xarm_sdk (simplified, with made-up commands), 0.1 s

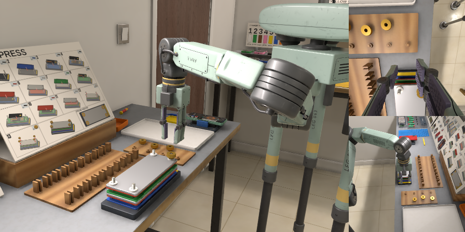R 521 -186 954, 0 0 -100, -47 88 0, 35. Base. Camera 1034 572 1306, -54 -78 -31, -83 56 3
arm.set_servo_cartesian([520.8, -185.5, 953.8, -179.9, 0.1, -152.1])
arm.set_gripper_position(250)
base.move(0.0, 0.0, 0.0)

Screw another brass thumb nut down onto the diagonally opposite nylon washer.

arm.set_servo_cartesian([504.9, -210.2, 946.7, -179.9, 0.1, -125.6])
